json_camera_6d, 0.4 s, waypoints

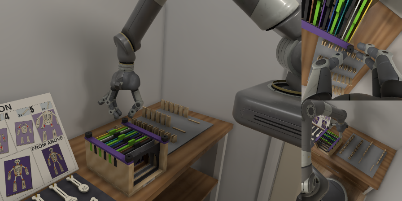R -105 46 984, -7 93 35, -96 -16 23, 26, tips 0 -26 176, 30 24 178, 0 23 178, -30 123 159. Base. Camera 559, 4 -94 -35
{"arm": {"position": [-0.105, 0.046, 0.984], "rotation": [-0.272, 0.324, -0.906, -0.960, -0.159, 0.232], "gripper": 0.026, "thumb": [0.000, -0.026, 0.176], "index": [0.030, 0.024, 0.178], "middle": [0.000, 0.023, 0.178], "ring": [-0.030, 0.123, 0.159]}, "base": [0.000, 0.000, 0.000]}

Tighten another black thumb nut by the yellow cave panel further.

{"arm": {"position": [-0.201, 0.074, 0.875], "rotation": [-0.483, 0.287, -0.828, -0.874, -0.226, 0.431], "gripper": 0.026, "thumb": [0.000, -0.026, 0.176], "index": [0.030, 0.024, 0.178], "middle": [0.000, 0.024, 0.178], "ring": [-0.030, 0.126, 0.156]}, "base": [0.000, 0.000, 0.000]}
